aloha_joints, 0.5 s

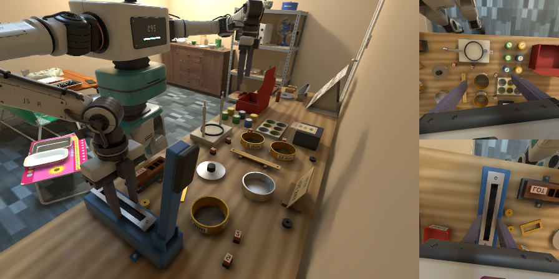R joints 72 88 -93 116 80 -71 40, 334 -431 84, 0 0 -100, 19 98 0, 42. L joints 93 46 -77 101 95 -105 56, 458 224 291, 0 0 -100, 0 100 0, 128. Torso joints 409. Base. Camera 658 -700 524, -30 80 -52, 92 38 5
[1.626, 0.808, -1.337, 1.761, 1.663, -1.832, 0.970, 1.00, 1.248, 1.544, -1.620, 2.023, 1.391, -1.243, 0.698, 0.32, 0.409, 0.000, 0.000, 0.000]

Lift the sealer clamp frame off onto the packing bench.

[1.626, 0.808, -1.337, 1.761, 1.663, -1.831, 0.970, 1.00, 1.258, 1.666, -1.566, 1.934, 1.485, -1.274, 0.468, 0.28, 0.409, 0.000, 0.000, 0.000]
